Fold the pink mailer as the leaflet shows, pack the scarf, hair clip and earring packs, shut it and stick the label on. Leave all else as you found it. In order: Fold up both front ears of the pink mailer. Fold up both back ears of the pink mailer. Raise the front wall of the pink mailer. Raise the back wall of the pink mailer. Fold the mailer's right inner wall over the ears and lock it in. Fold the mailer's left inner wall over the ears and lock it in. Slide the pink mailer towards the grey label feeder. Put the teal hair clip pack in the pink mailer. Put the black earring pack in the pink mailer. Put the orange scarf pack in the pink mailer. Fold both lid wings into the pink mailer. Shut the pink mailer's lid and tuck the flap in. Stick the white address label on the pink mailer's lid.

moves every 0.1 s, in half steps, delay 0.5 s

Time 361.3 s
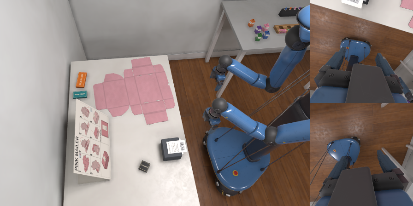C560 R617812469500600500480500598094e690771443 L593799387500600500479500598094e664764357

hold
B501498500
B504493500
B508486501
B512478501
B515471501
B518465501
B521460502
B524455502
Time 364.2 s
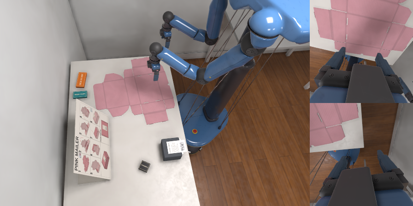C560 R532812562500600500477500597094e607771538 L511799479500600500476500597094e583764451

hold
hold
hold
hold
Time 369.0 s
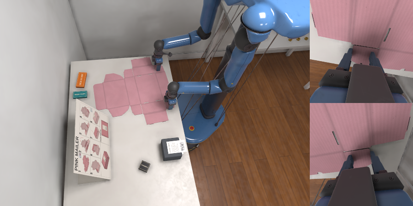C560 R522848529500600498476502597053e598772548 L544848446499600503475496597053e622772441

R507464474487500498500 L493464526513500505500
R508458468478498495500 L491458531522502505500
R511458461468498492500 L489456539530502507500
R512460450462500492500 L485458551537500510500
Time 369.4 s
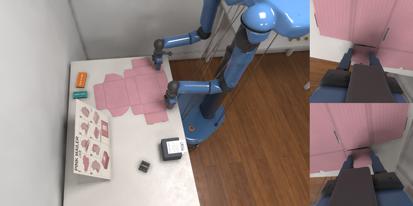C560 R523845529501600498476502597054e599772549 L544845446500600503475497597054e622772441

R515466440459500492500 L483462559540500514500
R518478435458500494500 L481476567540498514500
R518494430460502495500 L480492569537498515500
R518520430463504497500 L480518569535496516500
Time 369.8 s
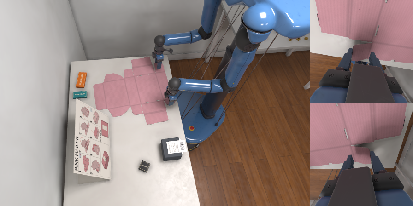C560 R524835525503599487476513596053e600772549 L543835450497599513476487596053e624772442

R517544437467504499500 L483542563528496515500
R511564452479504501500 L487562547516496513500
R505556469491504504500 L489554530506496510500
R506548483499502506500 L495548518497498505500
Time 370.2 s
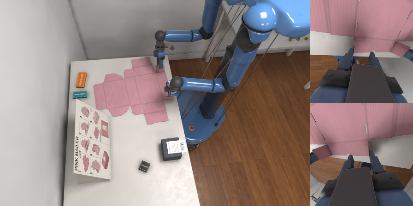C560 R527827512506592461477539589049e601772549 L539827463487592538478460589049e626772442

R506534492504502505500 L500534509495498502500
R501502503502500501500 L504502497497500501500
R495472513 L505474487501502498500
R493464523502498496500 L504464475502502496500
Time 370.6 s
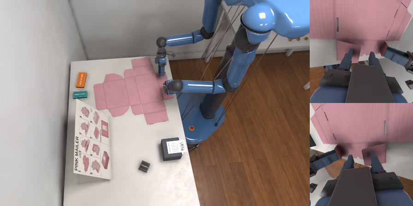C560 R529838501504585448480552583050e603772550 L536838474479585549479447582050e627772441

R491466531505496494500 L506464467498502495500
R489474539515496497500 L509474460488504489500
R486486545525498499500 L509488455478504486500
R475500544533498501500 L496500451471502487500
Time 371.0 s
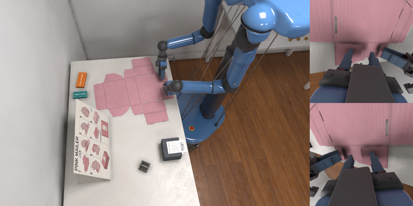C560 R530839502503586449479551584050e604771550 L537839474479586547479449583050e627772441

R458508537535496502500 L480508447467502485500
R433510522523498503500 L454510449478502491500
R413508507 L427508454490502497500
R404512502506500501500 L416512453493500496500
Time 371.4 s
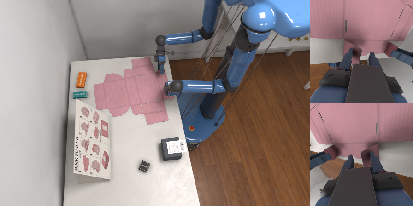C560 R527834510506591459478542588050e602772549 L539834465486591540478458588050e626772442

R403516504511500501500 L416516453490500497500
R405518505513500502500 L418518449488500496500
R404518507513500505500 L418520449488500496500
R403520509513500505500 L419520447486500497500
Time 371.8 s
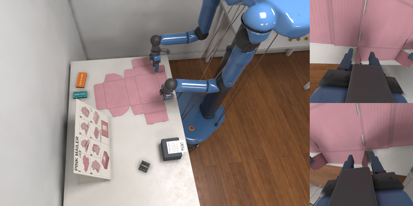C560 R514835516505597475477526594050e589772546 L529835454492597525477474594050e613772442

R404520507514500503500 L419520447486500497500
R404520507514500503500 L418520449486500497500
R410518508513500505500 L424520452486500497500
R445512506 L455512470
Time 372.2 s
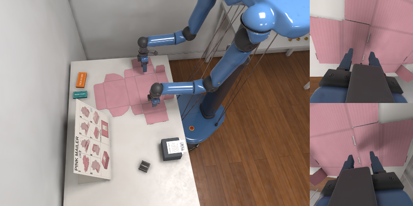C560 R492840517504599483476517596050e567770542 L510840442496598517476482595050e591769440

R484504501 L487502491
R504498502502500501500
R506496501
hold
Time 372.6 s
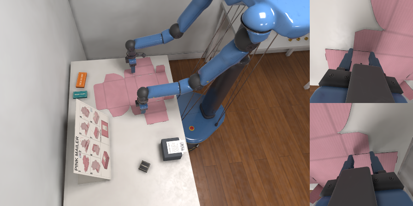C560 R470844518502600494476506597050e544760537 L492844431498600507476493597050e568759436

hold
L498502499
R498502499 L498502499
R498500499 L498502499
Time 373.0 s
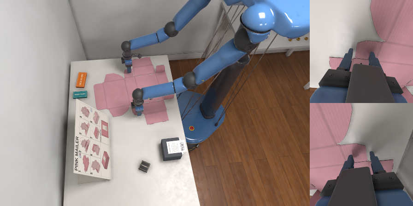C560 R468844519501600495476505597050e541758536 L491844430498600506476494597050e566758436

hold
hold
R502500501
hold
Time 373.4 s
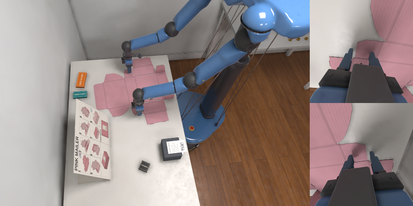C560 R468845519501600495476505597050e541758536 L490845430498600506476494597050e566758436

R501508498 L501506503
R505524494 L504522509
R510528489 L503526515
R509514482 L498514521
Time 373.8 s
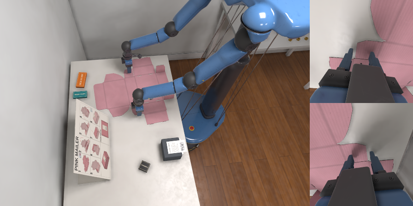C560 R468845518501600495476505597050e541758536 L490845430498600506476494597050e565757436

R507504479 L495504522
L496502516
R505502487 L497500514503500499500
R504500488 L497498514
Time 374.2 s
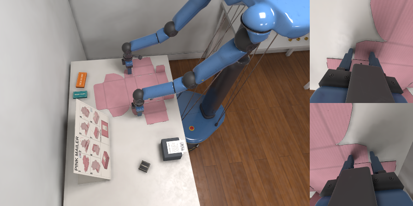C560 R469849517501600496476505597050e539757536 L491848431499600506476494597051e564756436

R503498490 L497496514
R503496490 L498494513
R504490488 L498488513
R505480487 L497480514
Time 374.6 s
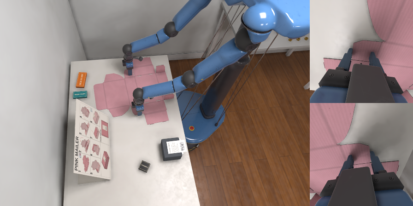C560 R469848516501600497476503597053e540757535 L491848432499600504476496597053e563756437

R506472483494500499500 L496472516506500501500
R507466477490500497500 L495464522510500503500
R508462471485500494500 L494460529514500503500
R509458464477498493506 L493458535524500506507
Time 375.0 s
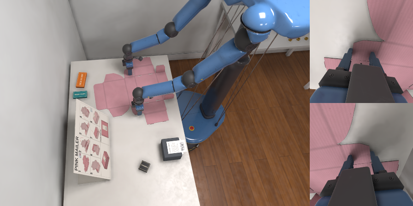C560 R469847516501600497476503597053e541758535 L490847433499600503476497597053e564757437

R511460456468498492500 L491458543531500509500
R514462446462500494500 L489462553537500512500
R517470437459502497500 L487472561537500515500
R519486433458504499500 L485484564536496518500
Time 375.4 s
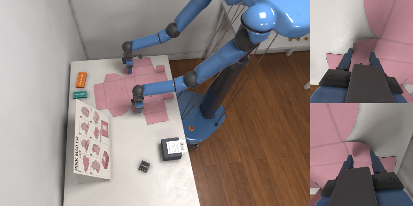C560 R470839514501600494476506597053e544759536 L490839435498600506475493597053e567759438

R519504433459504501510 L484502566535494520500
R518530435464506504500 L484526566530494520500
R516554443472508506500 L487552556520492517500
R506562458481508511500 L486562540510492516500
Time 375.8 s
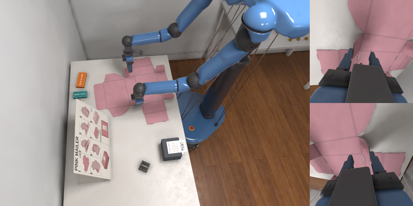C560 R472829505504596471477529593050e547761538 L488829444490595529477470593051e571761437

R504554475492508512500 L492554525500494513500
R507544486503504508490 L499544515496496507500
R506522496 L504522505495498502500
R501490507 L504490493498500499500
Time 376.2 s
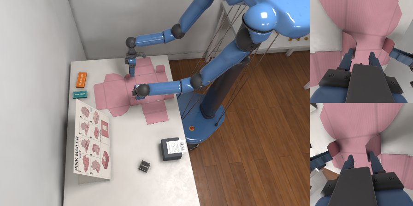C560 R476833491499586448479550584049e552764538 L485832458475585546479449583050e577764438

R497472519501498494500 L505468482503502495500
R493462528503494490500 L505462473503506490500
R489468535510492489500 L507470465496508487500
R488480541521492490500 L510480458486508484500
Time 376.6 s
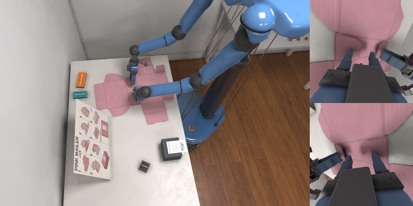C560 R477841487492585447479550584059e554765537 L483841461468584543479449584050e577764440

R503492547530496498500 L513476462474512489500
R535506554538500508500 L516454474461522505500
R570510556541500512500 L525444495457538514500
R599506549534500508500 L536460521464554509500
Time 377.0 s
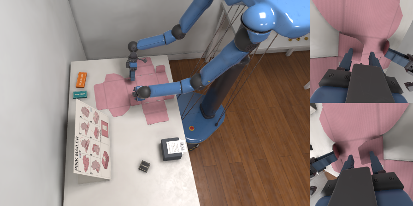C560 R476835493499587450479548585050e552764538 L485834456476586544479451585051e576764438

R611504542527500505500 L539480538472566501500
R613506538525500504500 L539496547477572497500
R612508535523500503500 L538502549479574493500
R611508533516500504500 L540504550480574492500
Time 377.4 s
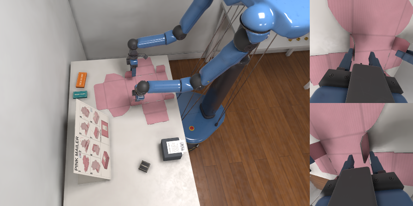C560 R482835505497597475476523594050e561768539 L488826450481595524495475597050e580765440

R611508530507500504500 L541508548480576492500
R611506530500500504500 L542518546482576495500
R609506529499500506500 L542536542488574496500
R607506528499498506500 L541560534495572497500
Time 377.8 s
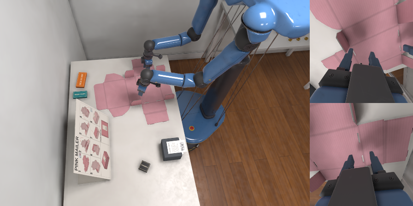C560 R507836514493600495476503597050e586772545 L497824460492599512547493588050e582766445

R586504522498498504500 L531560523498556499500
R542502510 L515532510500526500500
hold
hold
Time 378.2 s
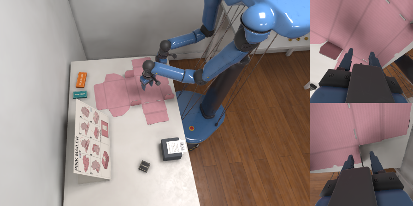C560 R532838520488599498476499597050e610770556 L506828470500600501588500548050e584767450

L498500499500500500500
hold
hold
hold
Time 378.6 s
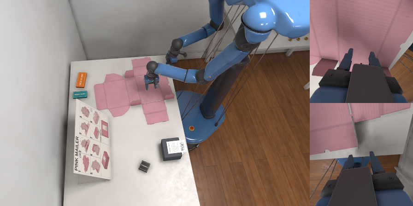C560 R544838523486599497475500597050e620766563 L510836473500600500597500524050e586767450

R503498499 L502496501
R503498499 L504496502
hold
R502500501
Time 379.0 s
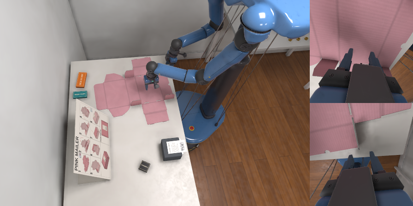C560 R543838523487599497475500597050e620766563 L510836473500600500597500524050e586767450

L500500500
hold
R500500500500500500460 L498512499500500500530
R498500499500500500460 L498534499
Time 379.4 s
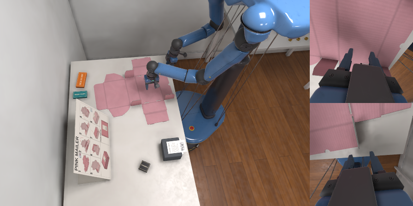C560 R544838523487599497475500597050e620766564 L511836473500600500597500524050e587768450

R496500498500500500460 L499546497
R496500498500502500460 L499546497
R498500499500500500470 L500540500
L504532502
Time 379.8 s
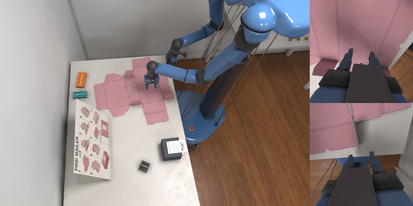C560 R544838523487599497475500597050e620765564 L511837473500600500597500524050e586767450

R498500499 L504524502
R495500497 L506522501
R487498498 L508524502
R479494496
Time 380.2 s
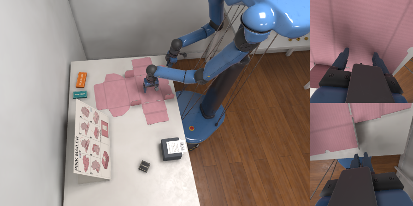C560 R543838523487599497475500597009e620766563 L510847473501600500597500524080e584767451

R473488495
R471482494
R466478492
R456472489502500496500
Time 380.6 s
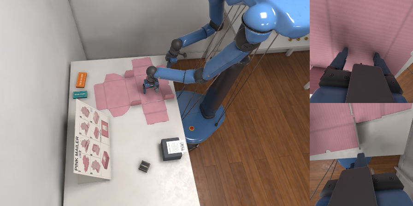C560 R542838523487599497475500597000e619766562 L510848473500600500597500524080e583766451

R442472486501500494500
R432480483502502492500
R428490483503502490500
R426502482502500487500
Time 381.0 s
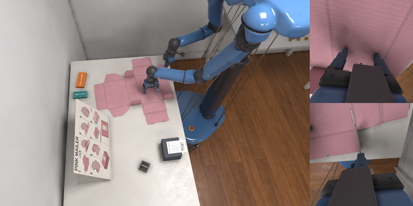C560 R537834521487599497475500597000e615768559 L510848473500600500597500524080e583766451

R433514486503500486500
R443522489504500488500
R459524492503500490500
R475520496
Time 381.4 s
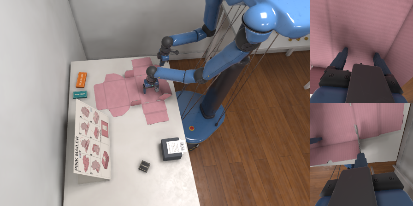C560 R525828518493600499476500597000e601772552 L510848473500600500597500524080e583766451

R478506495
R463482492499500506500
R444468487496500512500 L508524502
R430466482495500513500
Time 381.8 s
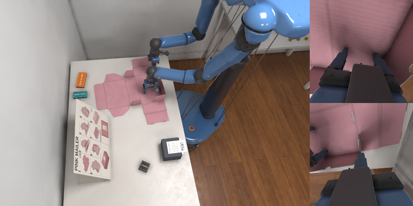C560 R513830515502600501476500597000e585772545 L510848473500600500597500524080e583766451

R416478479497500514500
R398490475497500514500
R386498473497500514500
R383500474497500514500
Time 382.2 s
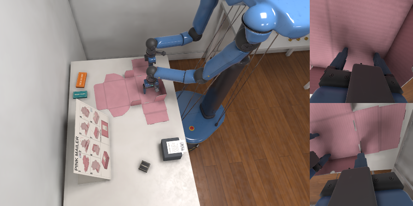C560 R506826513499600500476500597000e580772543 L510848473500600500597500524080e583766451

R388504474496500512500
R395508473496500512500
R408520477496500512500
R428538483497500510500
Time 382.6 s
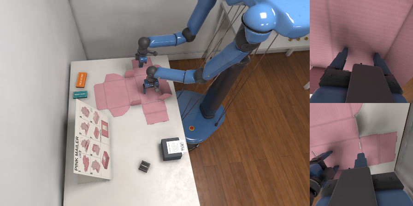C560 R484823508488599498476500597000e565769537 L510848473500600500597500524080e583766451

R455554491499500506500
R487562500
R509548505499500502500
R520518506
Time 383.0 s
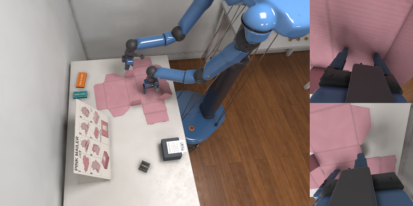C560 R462825502480598495476500597000e548761532 L510848473500600500597500524080e583766451

R524494506
R526484507
R533482510499500502500
R543480513500500504500
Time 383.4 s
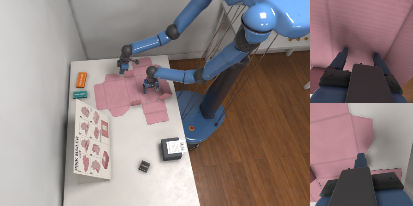C560 R457836501477597495476500597000e543758530 L510848473500600500597500524080e583766451

R554480514499500506500
R562486516498500508500
R565496518497500510500
R568506517497500510500
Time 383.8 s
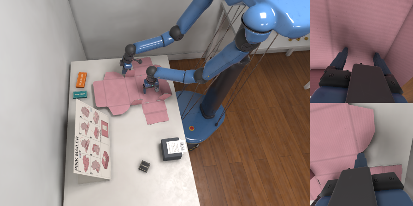C560 R462832502474596494476500597000e551763533 L510848473500600500597500524080e583766451

R563516517497500510500
R557526516497500510500
R541532512499500506500
R523536507500500500500
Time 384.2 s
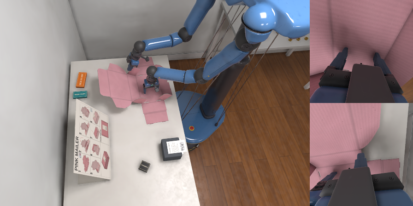C560 R474827505465593492476500597000e568770538 L511848473500600500597500524080e583766451

R507534504 L505506498
R499530502 L501472498
L503438495501498503500
L518422491498500508500
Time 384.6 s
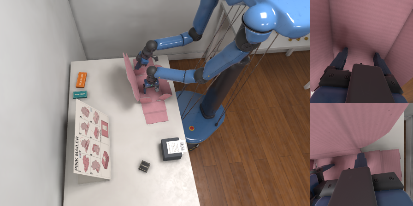C560 R486828508456589490476499597000e584772544 L511848473500600500597500524080e583766451

L539422486496500512500
L554420483495500513500
L561432473496500512500
L558454458497500510500
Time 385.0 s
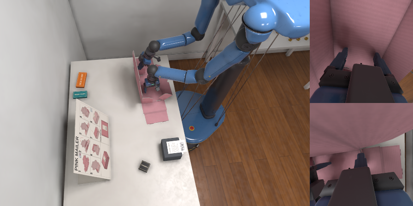C560 R488829509457590490476500597000e586772545 L512841473499600500597501524080e587768450

L553476444
L550494433
L536504444
L513504475
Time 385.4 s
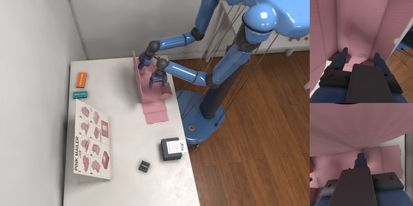C560 R488829509457590490476499597000e586772545 L524824469489599498596511524080e605772445

hold
L494504499
L494504499
L490516497
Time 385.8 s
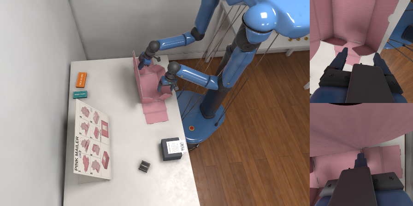C560 R488829509457590490476499597000e586772545 L535821456486599497596514524080e620772441

L480538494501504498500
L466540492500506496500
L453522491502502492500
L446510492503500490500
